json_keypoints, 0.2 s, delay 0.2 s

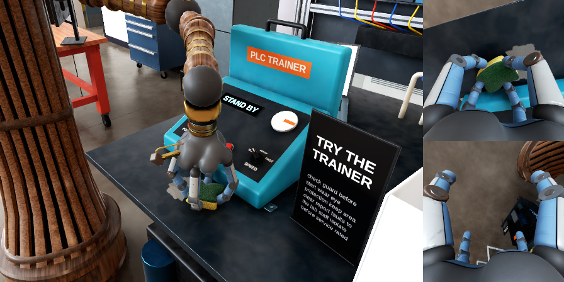R 573 -365 303, 0 0 -100, 0 100 0, 195, tips 0 -110 179, 109 0 179, 0 109 179, -109 0 179. L 778 476 24, -1 -1 -100, -60 -80 1, 61, tips 0 40 179, 33 0 177, 1 -40 179, -41 1 179. Camera 1338 266 546, -79 33 -53, 38 92 0
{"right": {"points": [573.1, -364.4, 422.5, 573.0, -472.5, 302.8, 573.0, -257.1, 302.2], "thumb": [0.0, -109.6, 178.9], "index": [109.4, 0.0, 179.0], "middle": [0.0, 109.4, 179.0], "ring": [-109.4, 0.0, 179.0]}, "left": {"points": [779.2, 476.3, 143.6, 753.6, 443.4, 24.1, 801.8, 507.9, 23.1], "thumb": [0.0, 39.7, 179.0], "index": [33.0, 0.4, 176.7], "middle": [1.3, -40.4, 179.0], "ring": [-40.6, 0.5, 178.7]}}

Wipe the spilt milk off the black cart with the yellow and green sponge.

{"right": {"points": [573.8, -365.0, 421.9, 573.7, -472.8, 302.0, 573.6, -257.4, 301.8]}, "left": {"points": [837.4, 477.3, 142.9, 813.3, 453.0, 22.8, 862.1, 501.8, 23.0], "thumb": [0.0, 36.7, 178.0], "index": [36.4, 0.4, 178.2], "middle": [0.3, -37.4, 178.0], "ring": [-37.6, -0.5, 177.7]}}
